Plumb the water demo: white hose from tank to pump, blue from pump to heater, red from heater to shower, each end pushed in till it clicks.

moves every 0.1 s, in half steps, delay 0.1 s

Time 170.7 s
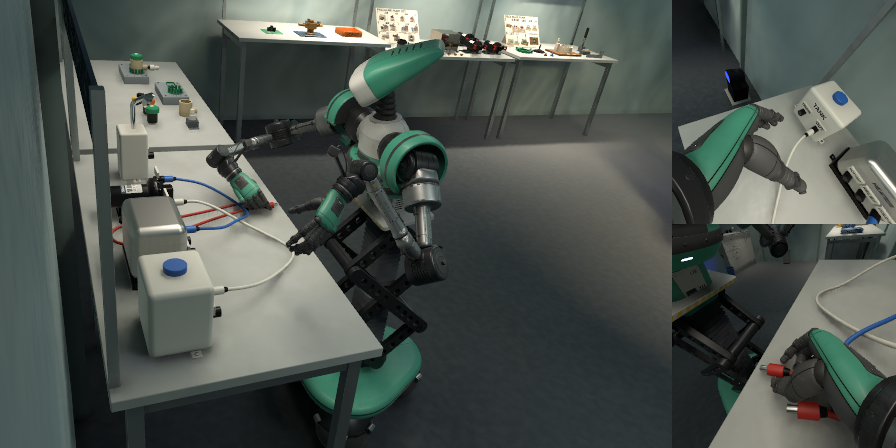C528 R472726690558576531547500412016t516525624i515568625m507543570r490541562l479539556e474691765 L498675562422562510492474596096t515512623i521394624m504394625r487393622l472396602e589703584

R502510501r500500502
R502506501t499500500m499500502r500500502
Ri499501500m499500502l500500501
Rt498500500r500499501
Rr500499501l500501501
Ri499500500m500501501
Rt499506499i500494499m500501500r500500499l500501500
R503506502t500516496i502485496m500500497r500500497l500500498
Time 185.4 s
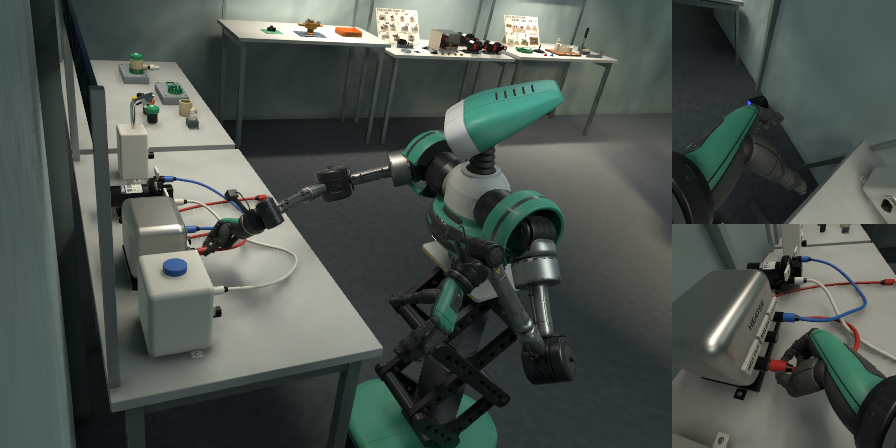C528 R443712584442576471465509593002t515540622i514568626m506545562r490543556l478542551e522681646 L555674478422562510493475596096t515512623i521394624m504394625r487393622l472396602e645703500

R487502476534496518500
R489502478529496515500t505527485
R488500482507496505500
R489496488480496494500
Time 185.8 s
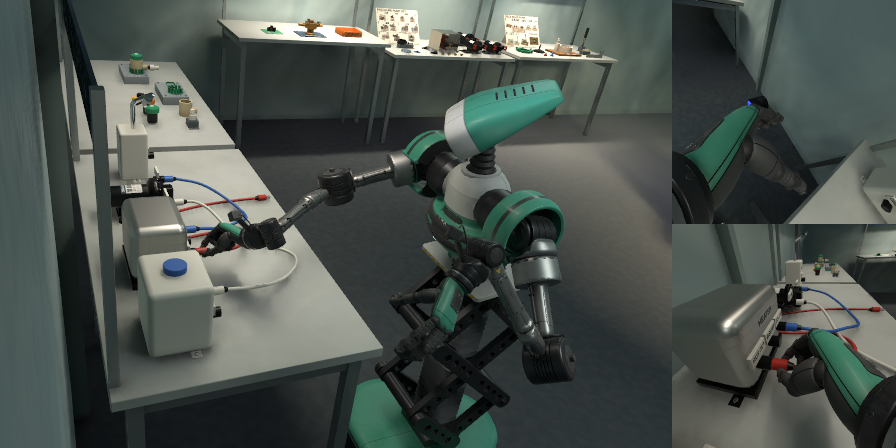C528 R442713583434574489466483592001t514543621i514571626m506546562r490543556l478542551e524679638 L555674478422562510492475596096t515512623i521394624m504394625r487393622l472396602e645703500

R488492492467496487500
R487492494466494486500
R488494492477496491500
R491494489489496498500
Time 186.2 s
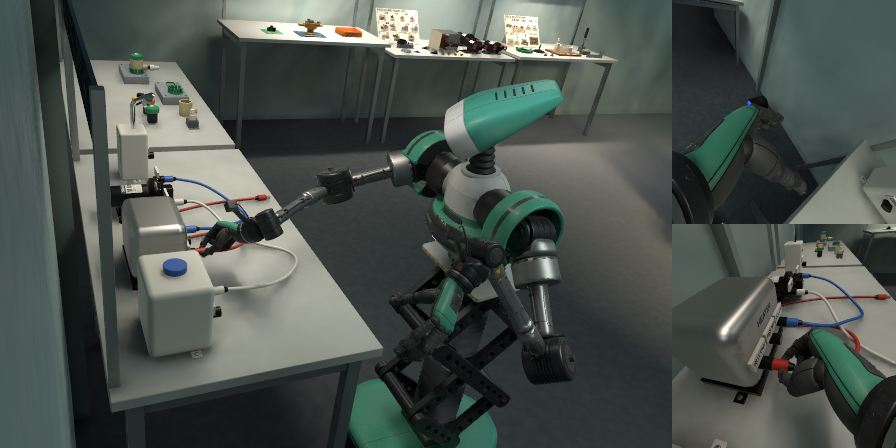C528 R441712583439576476465501594001t512542621i514571626m506546562r490543556l478542551e523679642 L555674478422562510492475596096t515512623i521394624m504394625r487393622l472396602e645703500

R492496487
hold
R494496488
R496498495
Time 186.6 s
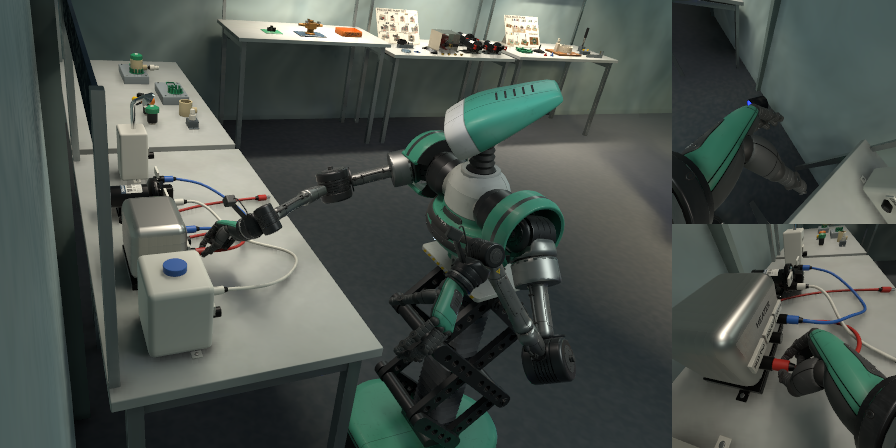C528 R441712583440576474465505594001t511542621i514571626m506546562r490543556l478542551e523680643 L555674478422562510492474596096t515512623i521394624m504394625r487393622l472396602e645703500

R502500501
R502500501
hold
hold
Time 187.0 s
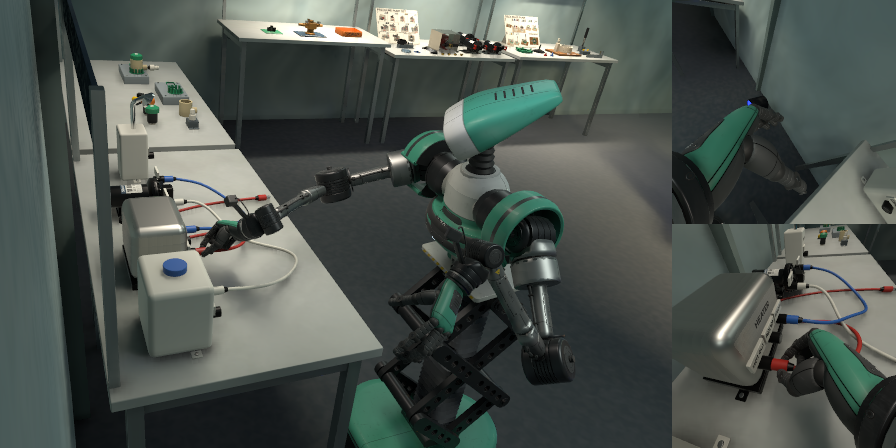C528 R441712583440575473464505593001t513542621i514570626m506546562r490543556l478542551e522680645 L554675478422562510492474596096t515512623i521394624m504394625r487393622l472396602e645703500

hold
Li499500500m500507500r500502500
Li497500500m500533494r500520501l501508504
Li495500500m501555473r501551487l503537506
Li495500500m502550457r502562457l507561486
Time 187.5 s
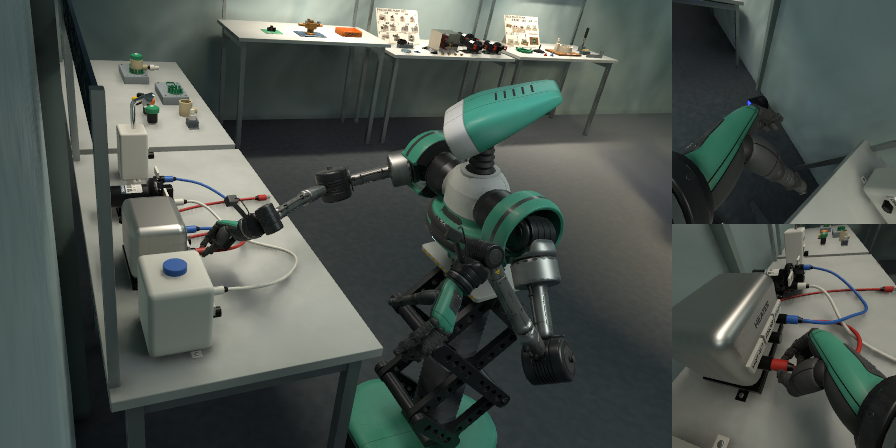C528 R441712583440575473464506593001t513541621i514570626m506546562r490543556l478542551e522680645 L554675478422562510492474596085t515512623i518395624m504430617r488419621l473409608e645703500

Lm502527461r502541448l506553460
Lr502514463l504526456
Lm500502493r501501487l500503474
Lm500500495l500500492
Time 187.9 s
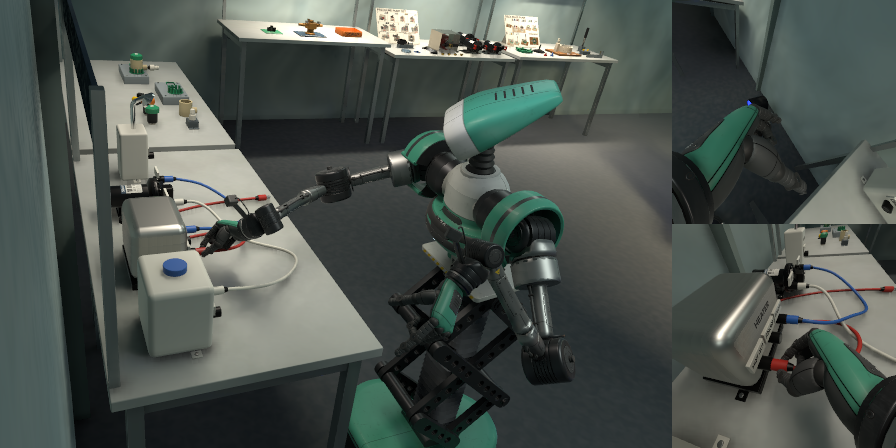C528 R441712583440575472464506593001t513541621i514570626m506546562r490543556l478542551e522680645 L554675478422562510492474596072t515512623i515395624m506456579r490460570l479462567e645703500

Lr500499496l501499495
hold
Lr500500498l500500498
Rt506526486i509456480 L499502504500504500500t500496501i500510502l500500499
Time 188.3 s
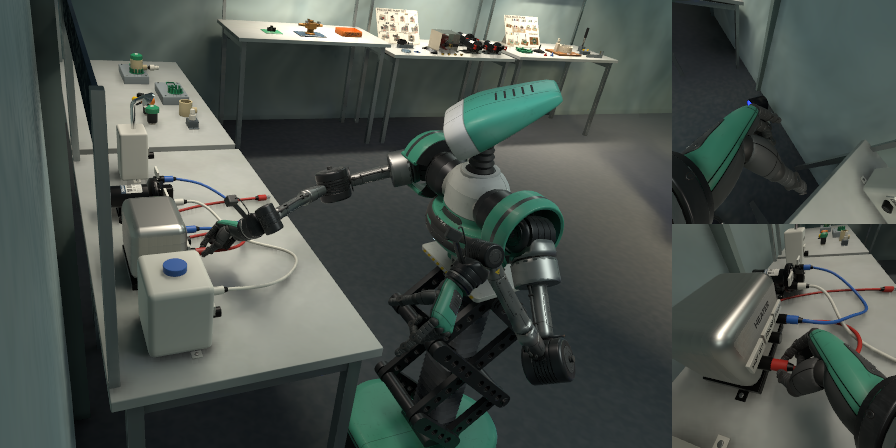C528 R441712583440575472464506593001t513541621i514570626m506546562r490543556l478542551e522680645 L554675478422562510492474596072t515512623i515395624m506456575r490460566l479461560e645703500

Rt504512494i505470489m500499504r500499502l501499502 L499506516498512499500t500490502i500516502
R503496499t502492501i502490497m500499506r500499505l501498505 L498512528498522499500t500489501i500516501
R511486502t502483502i501502499m500499507r500498509 L497514532497532501500t500487500i500511500
R522472508t501483502i500504499r500498507l500499504 L497514532497536501500t500490500i500511500
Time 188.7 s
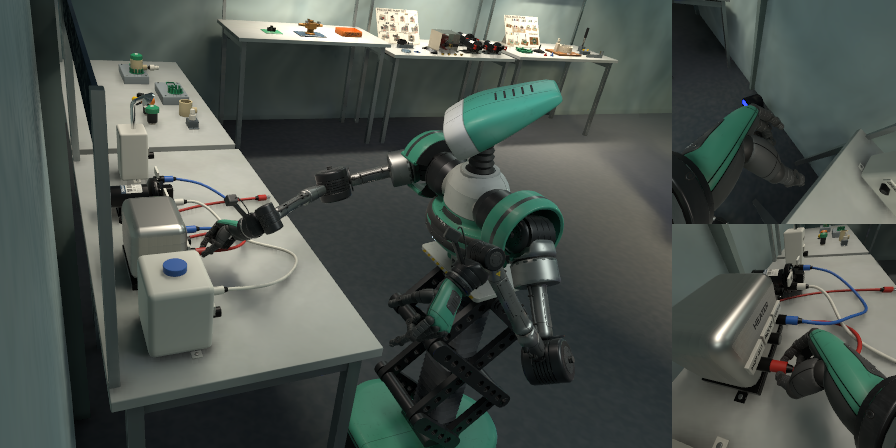C528 R441712584440576472464506593005t514536622i515568626m506544567r490542560l479540554e522680646 L554676482424563518503475597053t515502625i515412626m506456575r490460567l479461560e646705501

R534460518497498501500t500487502i500504500e492492543 L498512530496538499500t500489500i500512500
R538458533497496501500t500496501m500500502r500500502l500500502 L498512530496540499500t500488500i500511500
R537458545497494501500i500500501m500500502r500500501l500500502 L497510529494540501500t500490500i500505500
R537458555494492501500i500499500m500500502 L495510528496538502500t500490500i500506500
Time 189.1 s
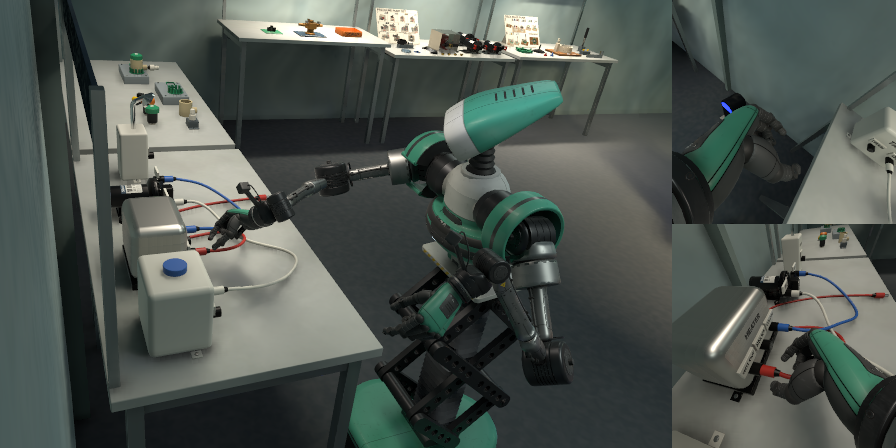C528 R448704588441575470462507592022t515521624i515572625m506544571r490540566l479540558e521679653 L554679489432563537530478593032t515487625i515425626m506456575r490460567l479461560e648708504

R536460564492488502500m500500502l500500501 L495510525497538501500t500491500
R536464571492486502500m500500502l500500501 L496508524497538501500t500494499i501511498m500500499r500500499
R535466573492486502500m500500502e521488604 L497508522496538502500t500501500i500501500m500500499
R532468573490484500500e528482604 L497510525496538502500t500498500i500502500
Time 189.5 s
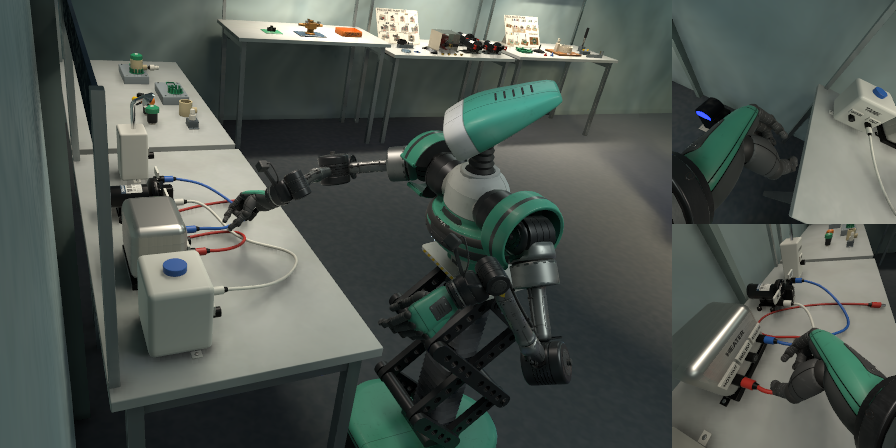C528 R456695603443571459453512587021t515522625i515572625m506544574r490540566l478539559e524679677 L553682496446564555558481579019t515478624i516433625m506456574r490460566l479461559e648710506

R532468573490484500500e536478603 L496510524496538502500t501485497i501512497m500500498r500499498l500500498
R532468573490484500500 L496508524496538502500t500499500i500499500m500500501r500499500l500500501
R532468573488484499500 L496508524496538502500t499502501i499495501r500500501l500500501
R532468573488484499500 L496510524496538502500t499506501
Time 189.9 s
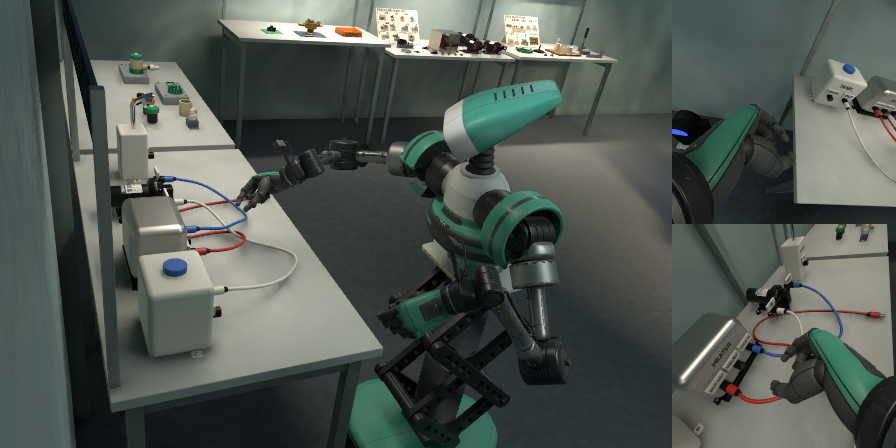C528 R463688618448567447443518580021t515522625i515572625m506544574r490540566l478539559e533673699 L553684501462565566578484561015t515475624i516433625m506456574r490459566l479461560e646709505

R532466573490484500500 L494508523496538502500
R533468572491486499500 L495510525497538501500
R533468569491488499500 L495510525498538503500
R529470566494490498500 L495510525498538503500
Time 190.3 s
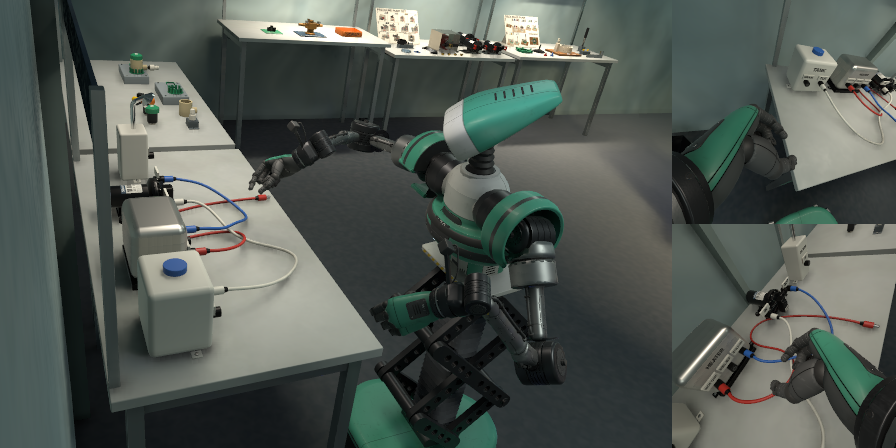C528 R470681632454563438435524572021t515522625i515572625m506544574r490540566l478539559e549661717 L552686507481566573592486537018t515476624i515430626m506456575r490460566l479461560e642708503

R529470564496490499500 L495508525498538503500
R526472557496494499500 L493508527498538503500
R522476549 L494510530498538503500
R517482539 L494512530498540503500
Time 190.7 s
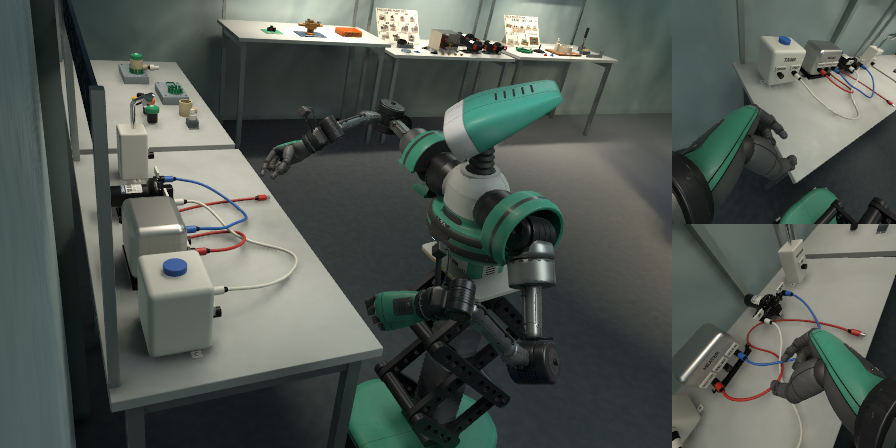C528 R475676643456561434432526569021t515522625i515572625m506544574r490540566l478539559e563649724 L552688512498567574598488513018t515476624i515430626m506456575r490460566l479461560e638707502

L493512532499538504500
R501498506 L493512534499538504500
L494514537498538503500e474488492
L493514539499536502500e481484489
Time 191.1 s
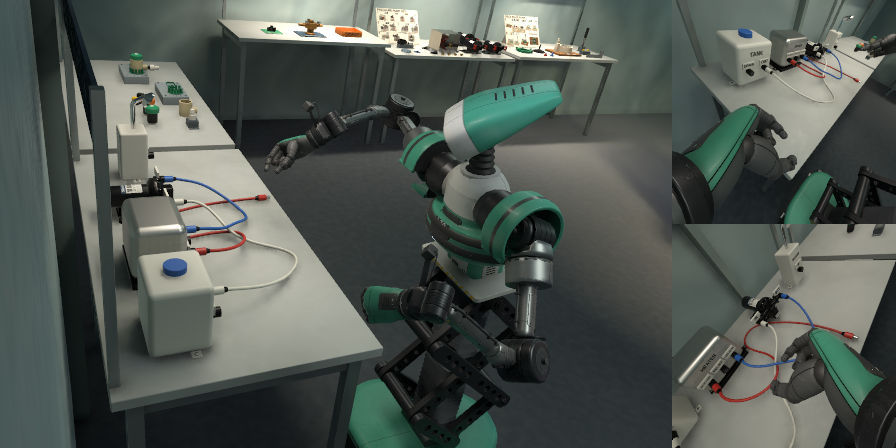C528 R477675647457561434432526569021t515522625i515572625m506544574r490540566l478539559e570644726 L551691519517568572598491485018t515476624i515430626m506456575r490460566l479461560e632706501

L496514538501532503500e481488492
L497510532501524503500e486492495
L499506519e495494497
hold
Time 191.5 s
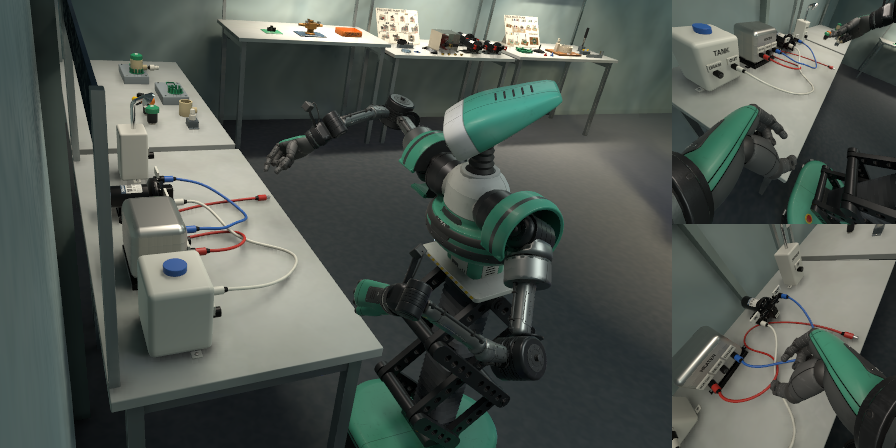C528 R477675647457561434432526569021t515522625i515572625m506544574r490540566l478539559e570644726 L551693526531568567593493465018t515476624i515430626m506456575r490460566l479461560e628703499

L500500500
hold
hold
B500497500
B501492500
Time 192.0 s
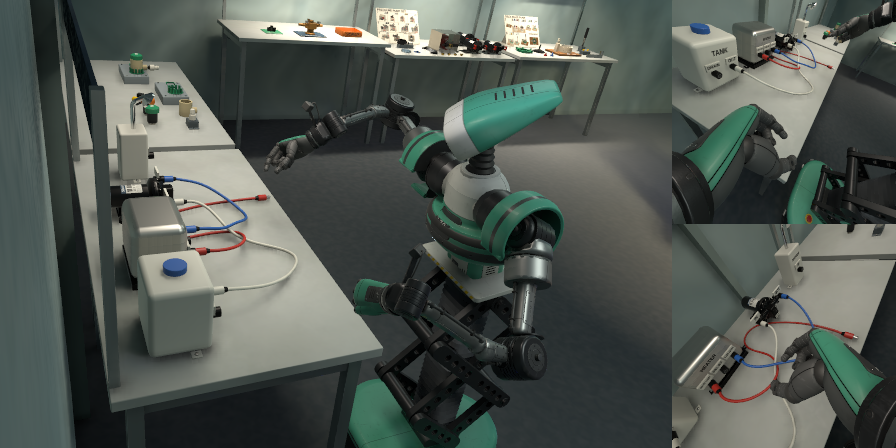C528 R477675647457561434432526569021t515522625i515572625m506544574r490540566l478539559e570644726 L551693526530568567593493465018t515476624i515430626m506456575r490460566l479461560e628703499

B501486500
B501481500
B502476500
B502472500
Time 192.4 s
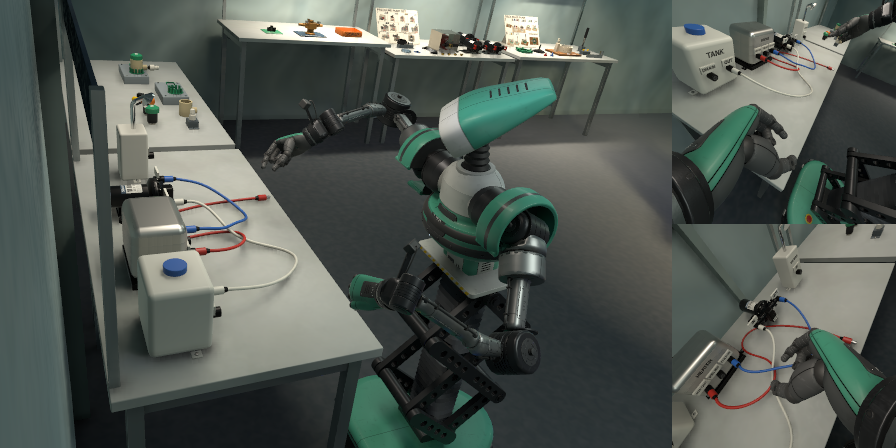C528 R474675652457562434432526569021t515522625i515572625m506544574r490540566l478539559e567644730 L548693531530568567593493465018t515476624i515430626m506456575r490460566l479461560e626703504

B502468500
B502464500
B503459500
B504455500
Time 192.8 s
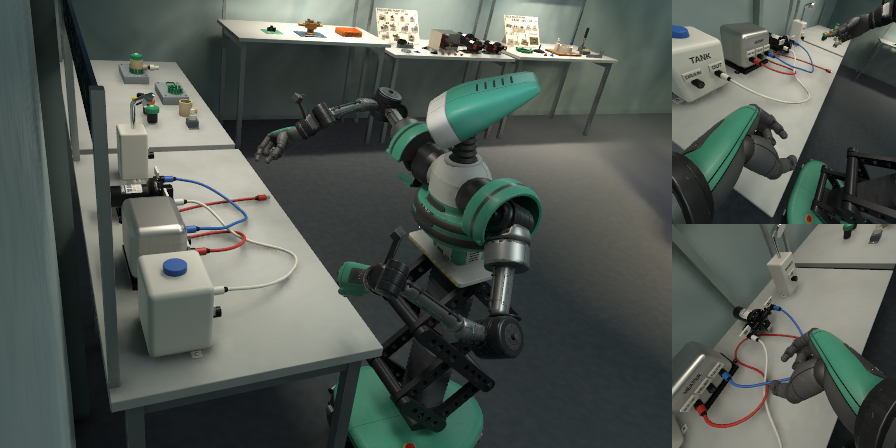C528 R467674664457562434432526569021t515522625i515572625m506544574r490540566l478539559e561644742 L541693544530568567593493465018t515476624i515430626m506456575r490460566l479461560e619703515

B504451500
B504448500
B504445500
B504442500
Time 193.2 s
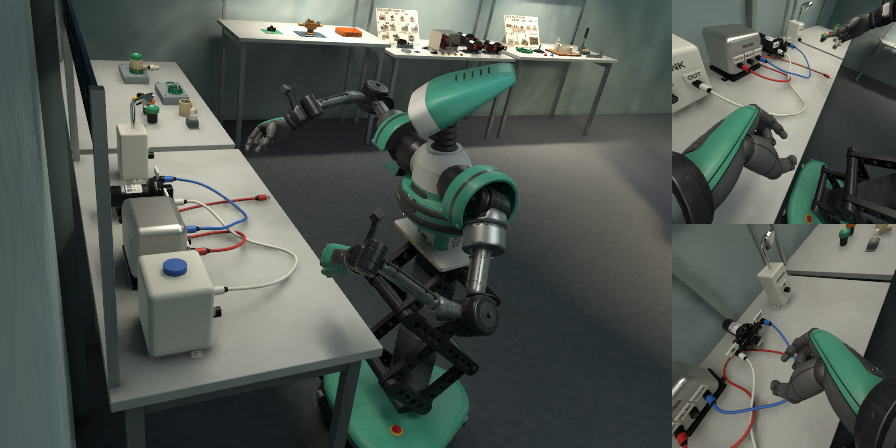C528 R457675683457562434432526569021t515522625i515572625m506544574r490540566l478539559e551644760 L531693562530568567593493465018t515476624i515430626m506456575r490460566l479461560e610703533

B504439500
B504437499
B505436499
B505434500
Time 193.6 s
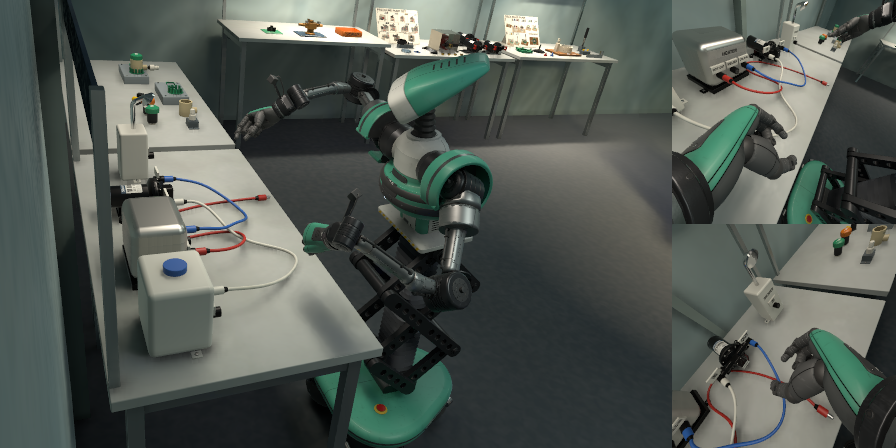C528 R445675706456561434433526569021t515522625i515572625m506544574r490540566l478539559e539644782 L519693585530568567593493465018t515476624i515430626m506456575r490460566l479461560e597703555

B505433500
B505432500
B505432500
B505432500
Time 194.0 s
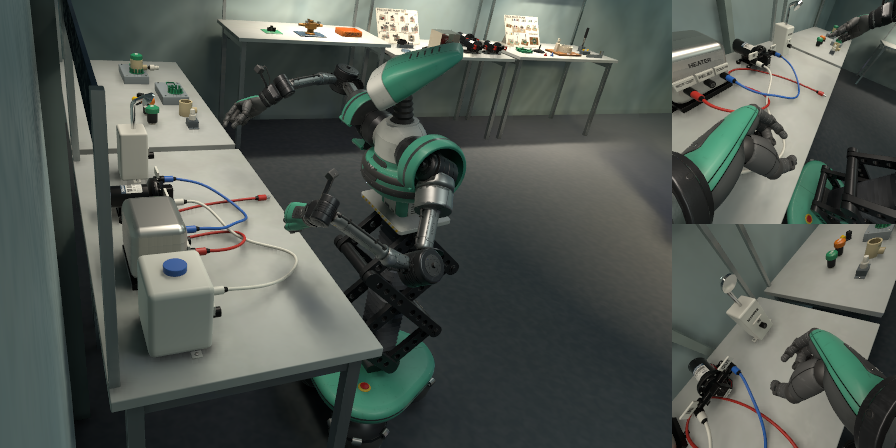C528 R431675731456561434433526569021t515522625i515572625m506544574r490540566l478539559e526644807 L505693610530568567593493465018t515476624i515430626m506456575r490460566l479461560e584703580

B505432500
B505433500
B505434500
B505435499
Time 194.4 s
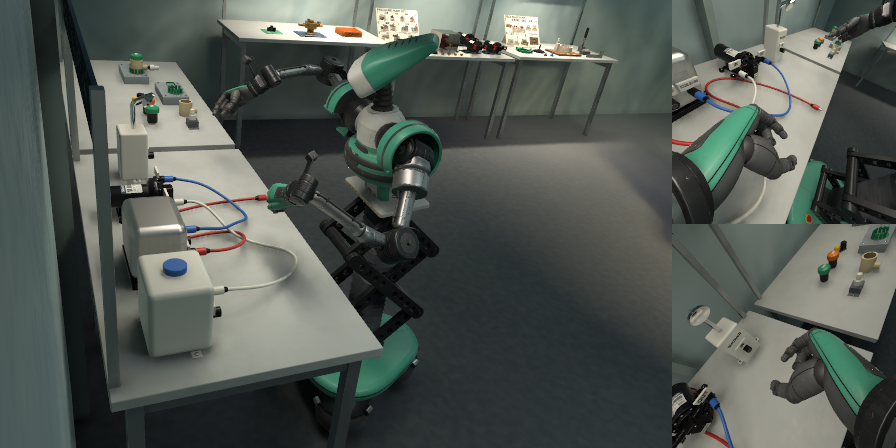C528 R416675759457561434433526569021t515522625i515572625m506544574r490540566l478539559e509644838 L490693638530568567593493465018t515476624i515430626m506456575r490460566l479461560e567703611

B505437500
B504439500
B504442500
B504444500
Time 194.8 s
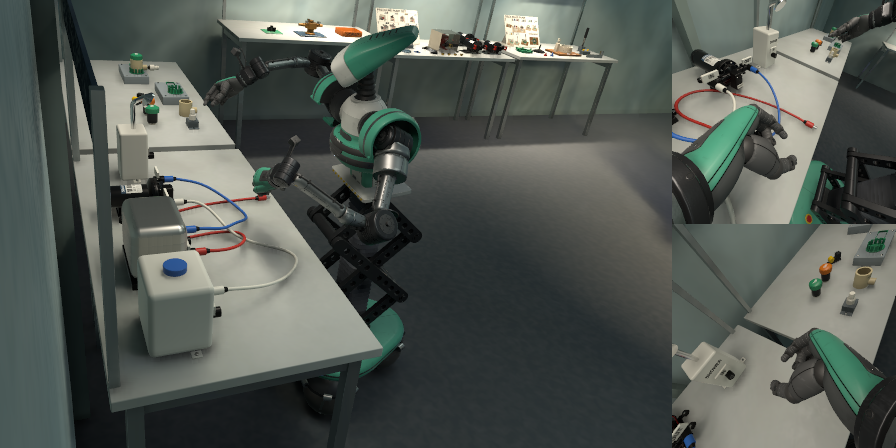C528 R405675780457561434433526569021t515522625i515572625m506544574r490540566l478539559e500644856 L479693659530568567593493465018t515476624i515430626m506456575r490460566l479461560e557703629

B504448500
B503451500
B503455500
B503459500
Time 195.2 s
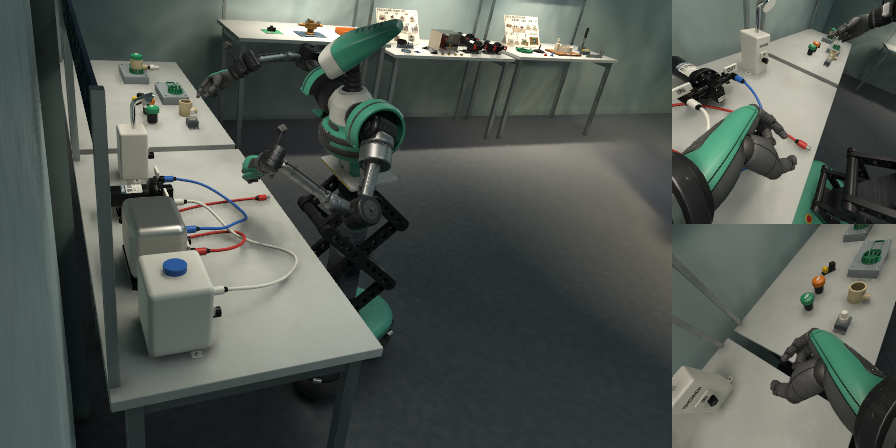C528 R395675799457561434433526569021t515522625i515572625m506544574r490540566l478539559e489644875 L468693678530568567593493465018t515476624i515430626m506456575r490460566l479461560e547703648

B503463499
B503467499
B502472500
B502477501
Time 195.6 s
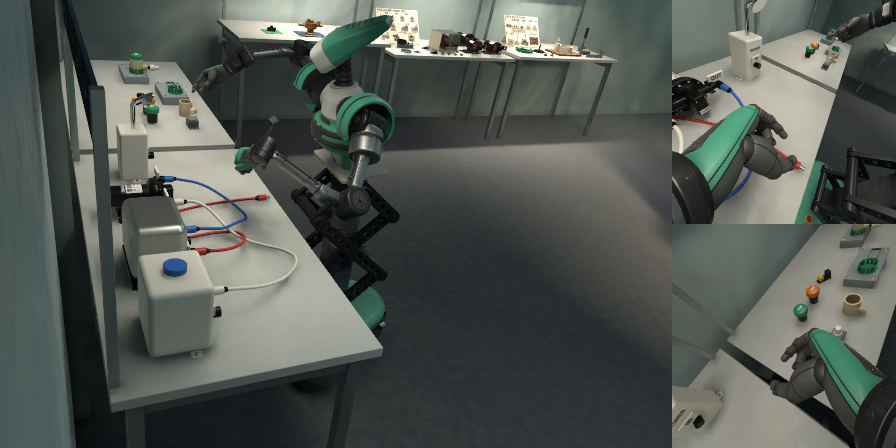C528 R387675814456561434433526569021t515522625i515572625m506544574r490540566l478539559e480644892 L460693693531568567593493465018t515476624i515430626m506456575r490460566l479461560e538703665

B501481500
B501486500
B500491500
hold
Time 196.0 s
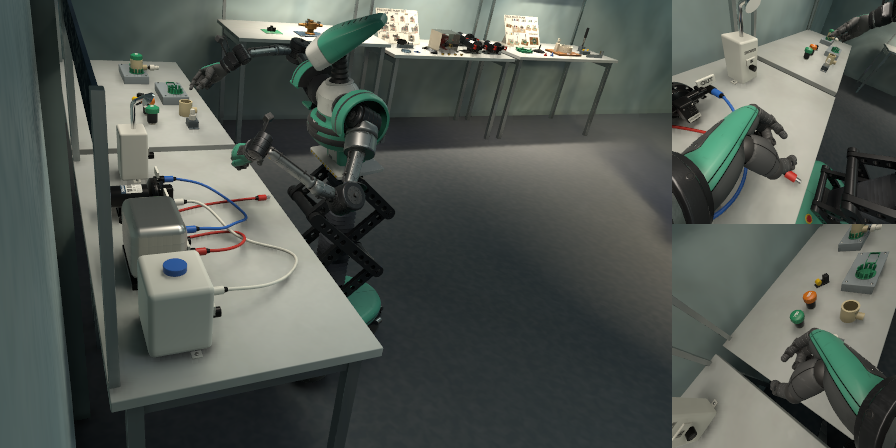C528 R384675819457561434433526569021t515522625i515572625m506544574r490540566l478539559e478644897 L458693698530568567593493465018t515476624i515430626m506456575r490460566l479461560e535703670

hold
hold
L500514500499510502500
L497526505498520503500e489494498
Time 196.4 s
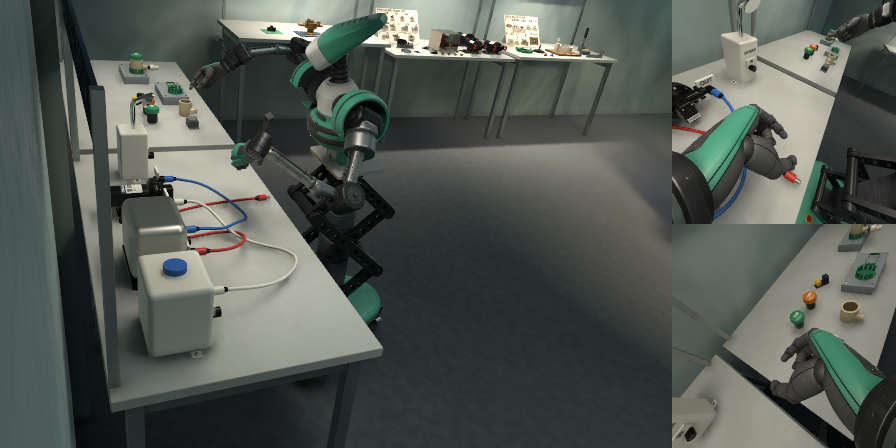C528 R384674819456561434433526569021t515522625i515572625m506544574r490540566l478539559e477644898 L458694698531568566593493464018t515476624i515430626m506456575r490460566l479461560e535703671

L494534505498528503500e487484491
L495532504498534506500e482478488
L498532503498536506500e476480489
L497532505498536506500e472480491
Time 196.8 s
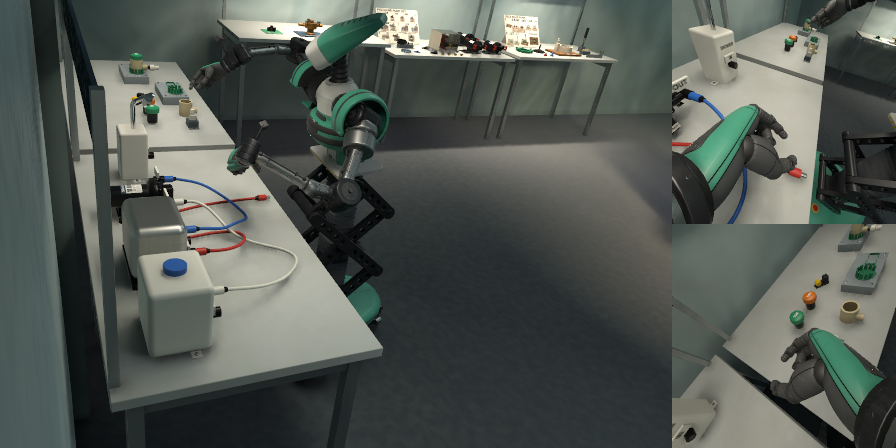C528 R384675819456561434433526569021t515522625i515572625m506544574r490540566l478539559e477644898 L457701699542570558583495445018t515476624i515430626m506456575r490460566l479461560e532700669

L497532505498536506500e470482494
L497530505499536509500e471482497
L498532506500534507500e472484498
L499534504498532506500e477484499
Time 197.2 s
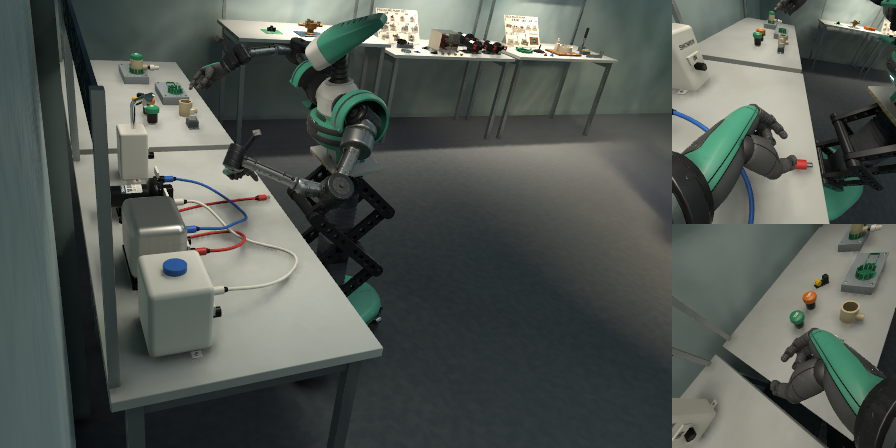C528 R384675819456561434433526569021t515522625i515572625m506544574r490540566l478539559e477644898 L457707699552573545566499425018t515476624i515430626m506456575r490460566l479461560e526696668

L502536504499524504500e485486497
L503534502501514503500e496488495
L502524501499506502500e501494496
hold
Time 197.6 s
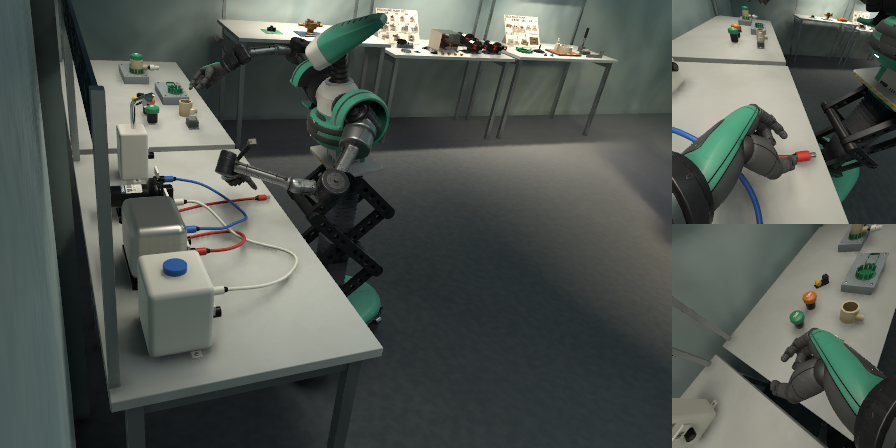C528 R384675819456561434433526569021t515522625i515572625m506544574r490540566l478539559e477644898 L458715699557574536554500416018t515476624i515430626m506456575r490460566l479461560e522693667

hold
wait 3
L502498501
hold
hold
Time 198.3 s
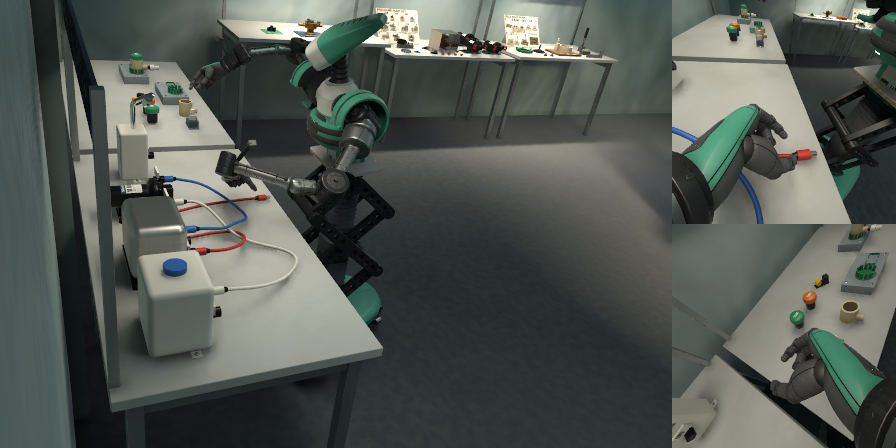C528 R384675819456561434433526569021t515522625i515572625m506544574r490540566l478539559e477644898 L458715700556574536554500416018t515476624i515430626m506456575r490460566l479461560e522693667

hold
L513514509500506500500t500498500i500503499
L526530515500512500500t501492499i501509498m500500498r500500498l500500499
L529538518501516498500t500498500i500503500m500500499r499500500
L524538514500516500500t501493499i501507499m500500498r500500498l500500498e510502500
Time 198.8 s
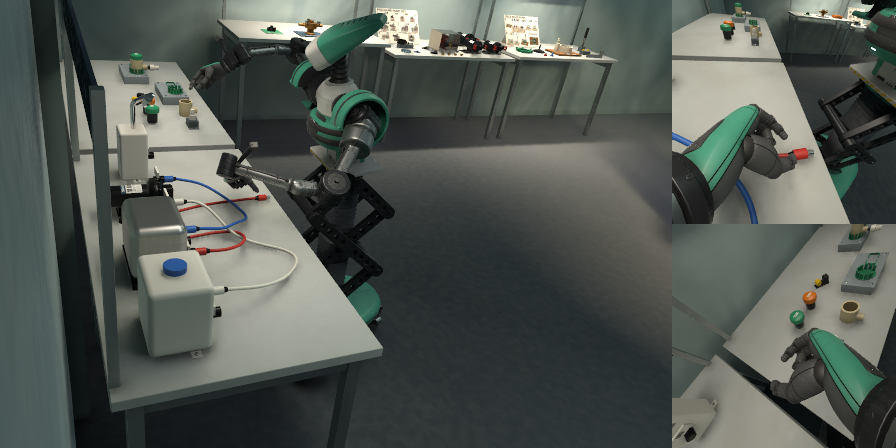C528 R384675819456561434433526569021t515522625i515572625m506544574r490540566l478539559e477644898 L460718701558574534550500413014t515474624i515434625m506456574r490460566l479461560e524694667

L519536511t499503501i499496501m500500501r500500501l500500501e510494492
L513530506e512496494
L508526503e507502500
L503520502
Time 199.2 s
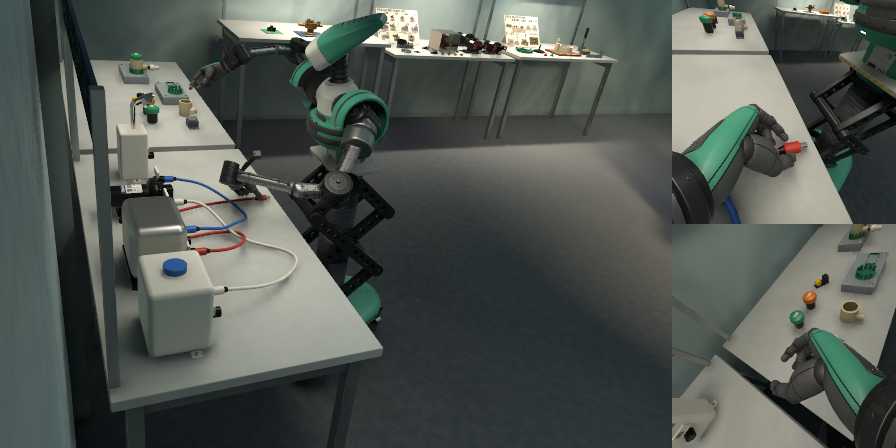C528 R384675819456561434433526569021t515522625i515572625m506544574r490540566l478539559e477644898 L465726703560574529544500410013t515473624i515434625m506456574r490460566l478461560e526694667

L502510501500500500500
hold
hold
hold
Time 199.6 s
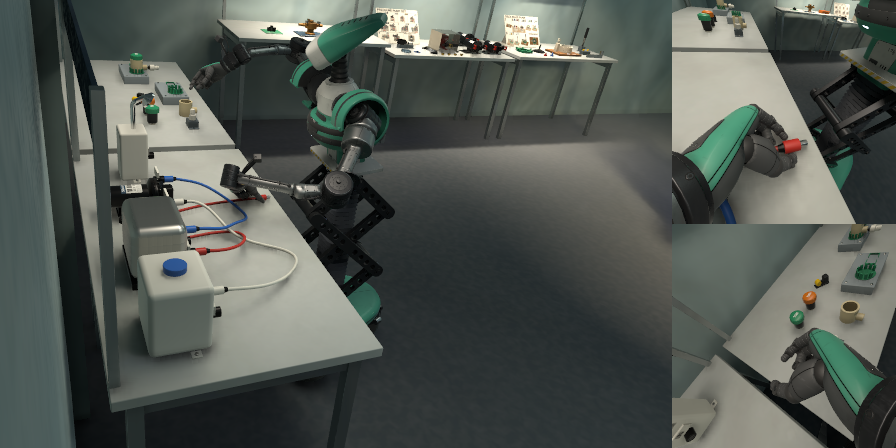C528 R384675819456561434433526569021t515522625i515572625m506544574r490540566l478539559e477644898 L465728704560574529544500410015t516474625i515433625m506456574r490460566l478461560e526695667

Lt499495499i500502500
Lt499493500i500505500
hold
Li500505500
Lt499500500
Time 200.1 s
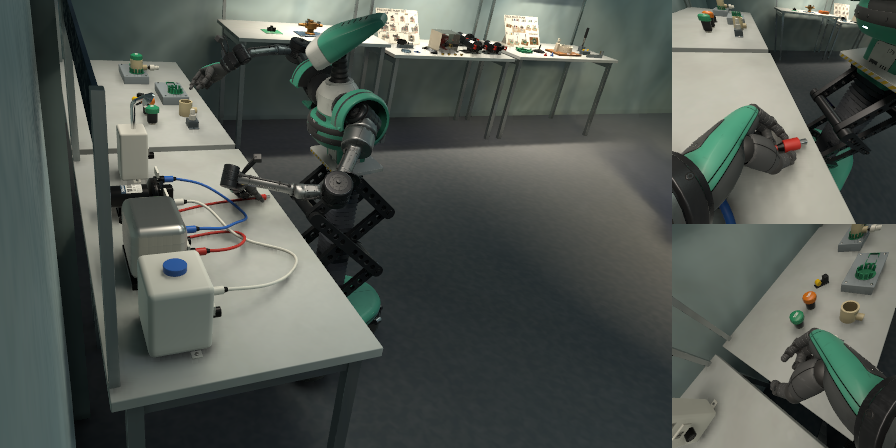C528 R384675819456561434433526569021t515522625i515572625m506544574r490540566l478539559e477644898 L465728704560574530544500410008t516469625i515436626m506456574r490460566l478461560e526695667

Lt499489497i501511497m500500499r500500499l501500499
Lt501479492i503521492m500500497r500500497l501500497
Lt502471488i505528488
Lt502471488i505528488m500500497r500500497l501500497
Lm500500497r500500497l501500497
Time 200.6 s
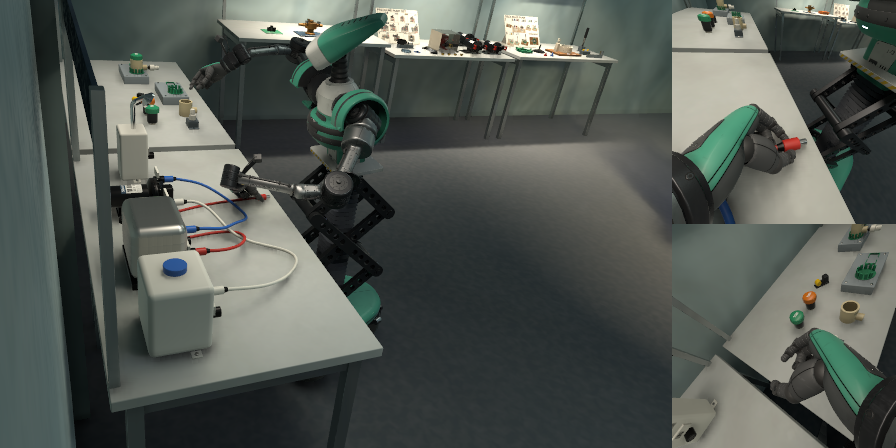C528 R384675819456561434433526569021t515522625i515572625m506544574r490540566l478539559e477644898 L465728704560574530544501410005t516467624i515438625m506456572r490460564l479461558e526695667

Lm500500497r500500497
Lm500500497r500500497l500500498
L501502498m500500497r500500497l500500498
L501496498
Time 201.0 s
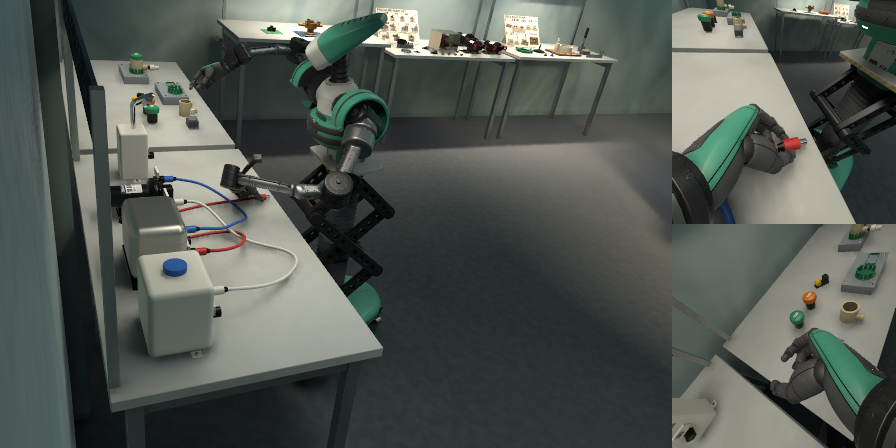C528 R384675819456561434433526569021t515522625i515572625m506544574r490540566l478539559e477644898 L465728704560574530544501410005t517467624i516438625m506456568r490460560l479461555e526695667

L501486498m500500497r500499498l500499498
L497470498500492500500t501475490i504525490m500500497
L494456498500484500500t501483494i503517494r499499498
L491450496500474500500t500487496i499514495m500499498r499499498l500499499
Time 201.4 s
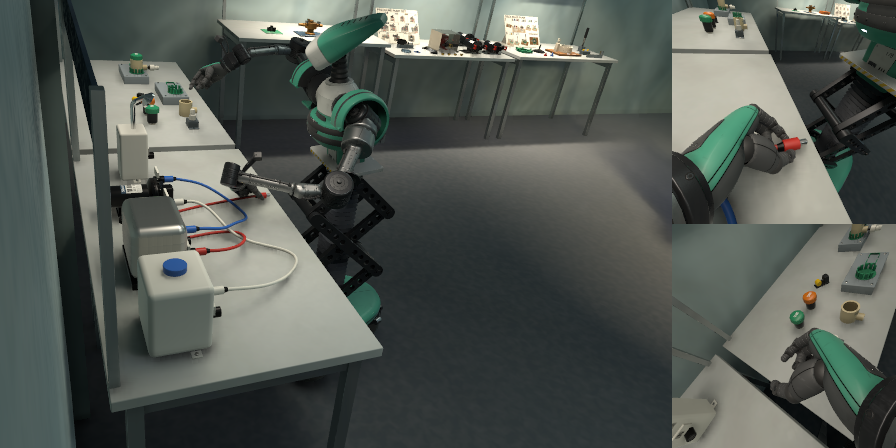C528 R384675819456561434433526569021t515522625i515572625m506544574r490540566l478539559e477644898 L465725704560574531545500411005t516467624i518438626m507456565r491460558l479460552e527694667

L489448495500466500500
L485452494502462501500r500498499l500499499
L483460493503464499500
L486476495501476498500
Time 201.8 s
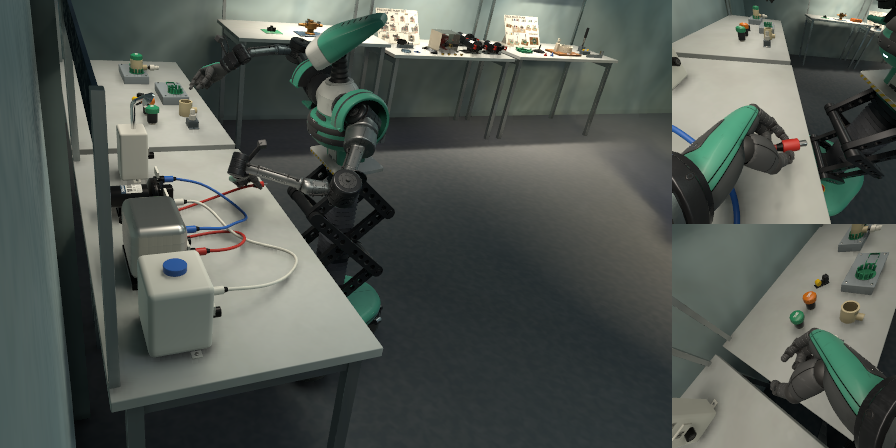C528 R384675819456561434433526569021t515522625i515572625m506544574r490540566l478539559e477644898 L462715703551575543564500423007t514468624i515437625m507455563r490458556l478459551e533691664

hold
hold
hold
hold
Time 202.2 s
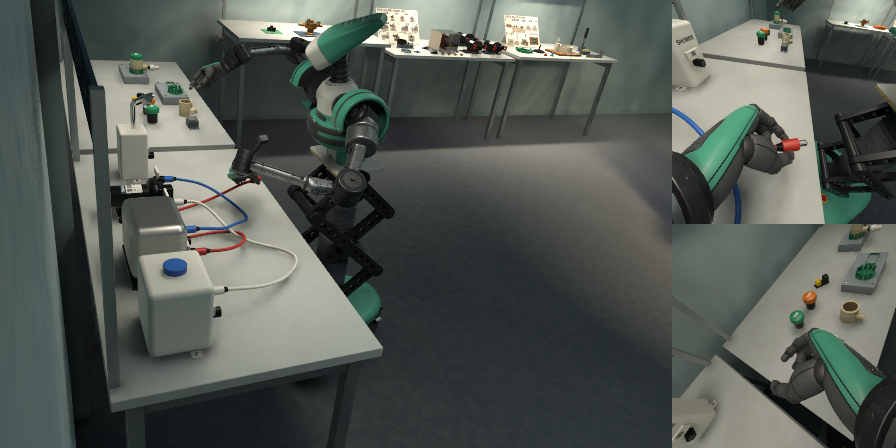C528 R384675819456561434433526569021t515522625i515572625m506544574r490540566l478539559e477644898 L460712703547574548572500430007t514468624i515437625m507455563r490457556l478458551e535690663

hold
L500502500
hold
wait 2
L501494496500490500500t503482494i503518494
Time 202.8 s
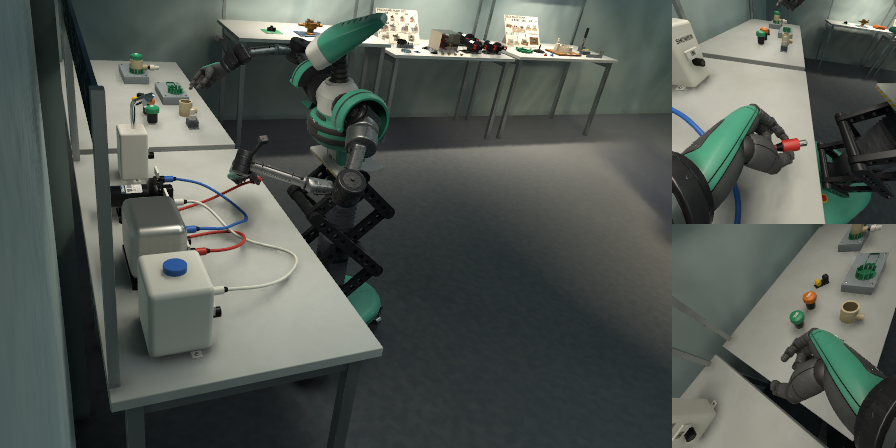C528 R384675819456561434433526569021t515522625i515572625m506544574r490540566l478539559e477644898 L460712703547574548572500430007t514468624i515437625m507455563r490457556l478458551e535690663

L502488494498480499500t503481494i503519494
L501486491498472496500
L502486489499468494500i503519493
L502488489499464494500
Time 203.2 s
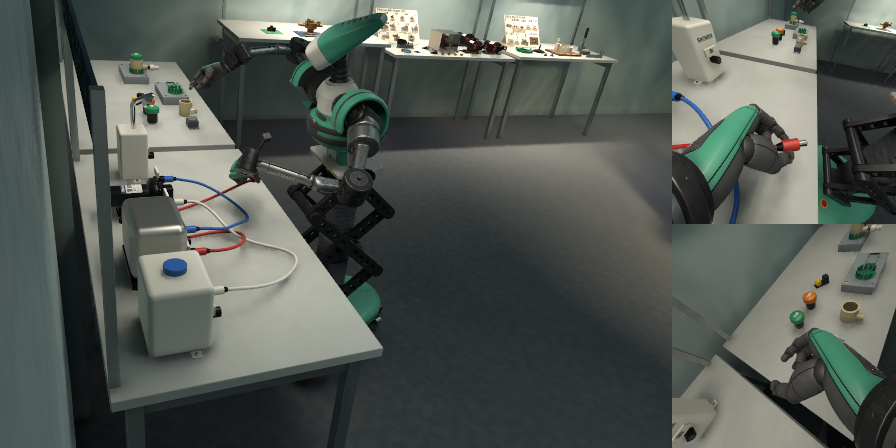C528 R384675819456561434433526569021t515522625i515572625m506544574r490540566l478539559e477644898 L460710702541574554581498442006t514467624i515437626m507455563r490457556l478458551e540688661

L501488491499464494500e551466486
L501490491499464494500
L501490491500464493500
L502488489500462493500
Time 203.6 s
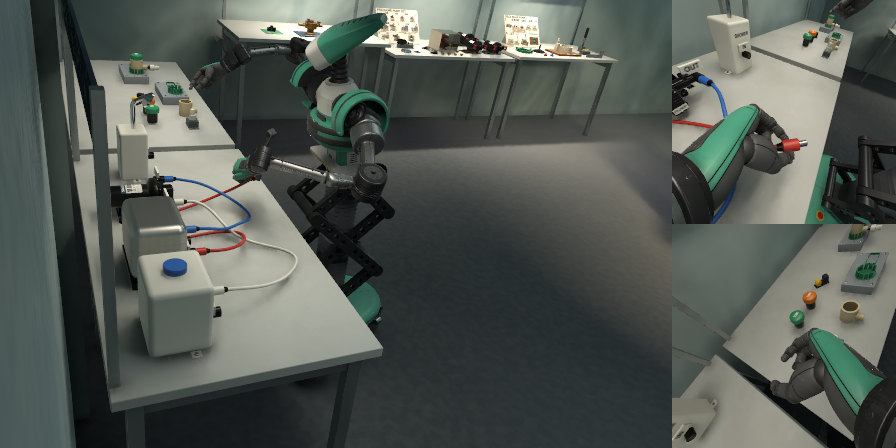C528 R384675819456561434433526569021t515522625i515572625m506544574r490540566l478539559e477644898 L460708700529573562593493465006t514468624i515438626m507455563r490457556l478458551e550682659

L502488489500464493500
L501488488501468496500
L501492488501474496500
L500494493499484497500
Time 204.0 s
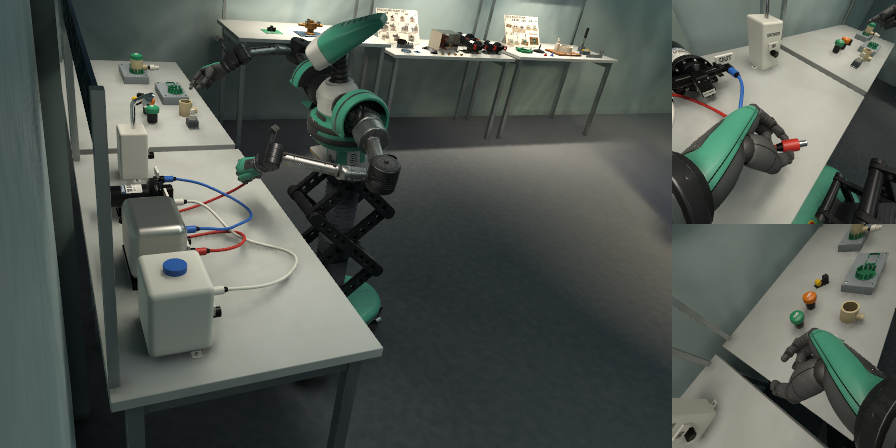C528 R384675819456561434433526569021t515522625i515572625m506544574r490540566l478539559e477644898 L459705698516572568599489489006t514467624i515438626m507455563r490457556l478458551e559673658

hold
hold
hold
B500498500
B499493500
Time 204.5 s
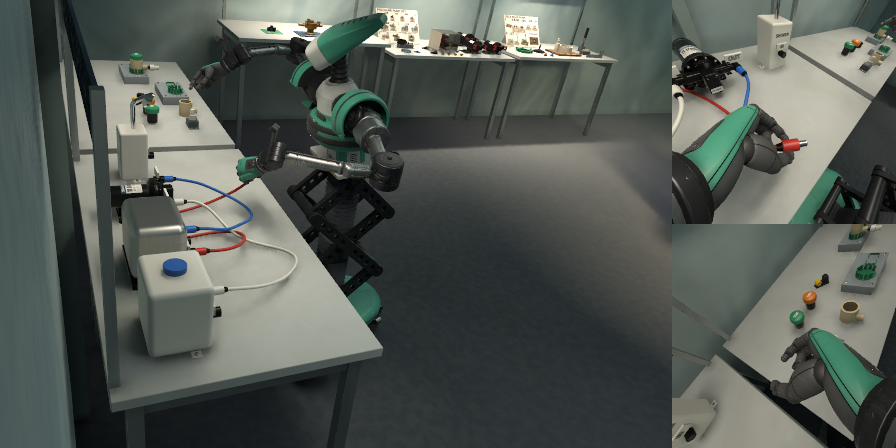C528 R384675819456561434433526569021t515522625i515572625m506544574r490540566l478539559e477644898 L459705698514572568599488493006t514468624i515438626m507455563r490457556l478458551e561670658

B498485500
B496477500
B495469500
B494462500
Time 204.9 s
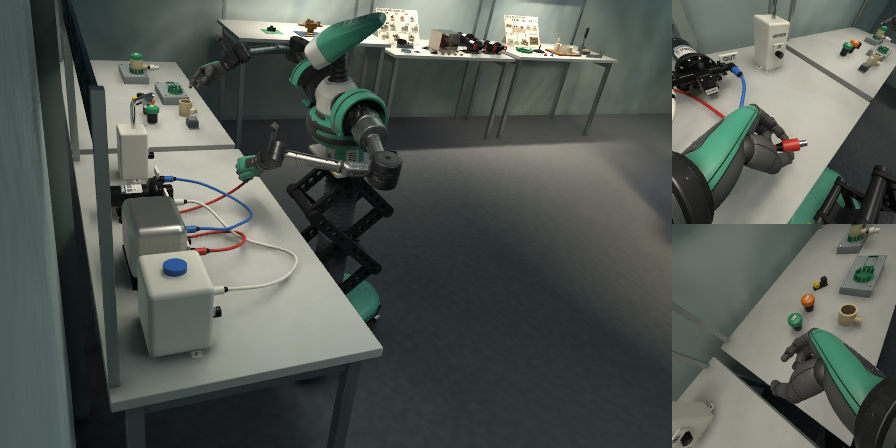C528 R382674825456562434433526569021t515522625i515572625m506544574r490540566l478539559e475644907 L457705704514571569599488493006t514468624i515438626m507455563r490457556l478458551e558670666

B493457500
B493453500
B492449500
B492446500
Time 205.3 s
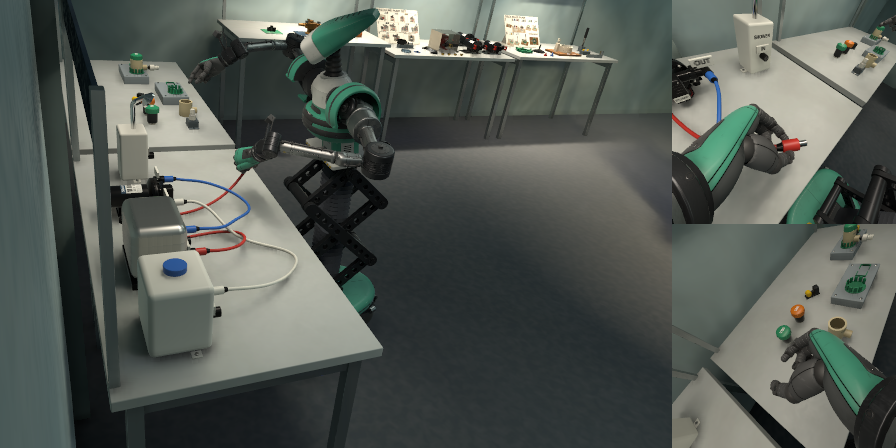C528 R378675841456562434433526569021t515522625i515572625m506544574r490540566l478539559e471644920 L453705720514572569599488493006t514468624i515438626m507455563r490457556l478458551e555670680

B491445500
B492445500
B492446500
B492448500
